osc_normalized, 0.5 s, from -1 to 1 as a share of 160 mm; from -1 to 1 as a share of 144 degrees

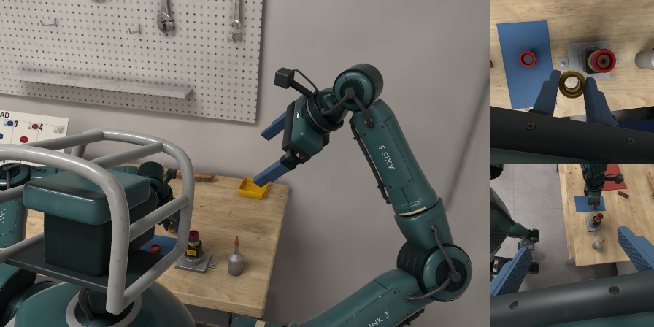R 322 -155 490, 15 67 -73, 94 12 31, 110. L 508 124 131, 35 -8 -93, -23 -97 0, 31. Base. Camera -321 -284 811, 86 22 -46, 27 -96 4

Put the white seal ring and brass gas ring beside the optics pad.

[0.000, 0.000, 0.000, 0.000, 0.000, 0.000, -1.00, -0.192, 0.353, -0.442, -0.001, 0.001, 0.049, 0.61, 0.000, 0.000, 0.000]
